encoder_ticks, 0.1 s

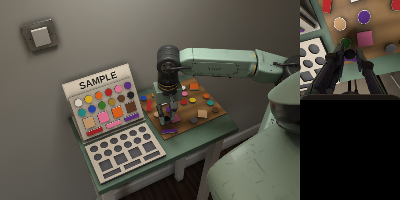R joints 67 102 -79 122 -74 93 -105, 619 -29 60, 0 -1 -100, -32 -95 1, 24. Torso joints 560. Base. Camera 63 354 833, 61 -35 -72, -51 -86 -1
2811,3212,1147,3440,1206,3103,857,24,560,0,0,2048

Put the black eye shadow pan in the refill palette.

2738,3223,1141,3454,1215,3084,942,19,560,0,0,2048
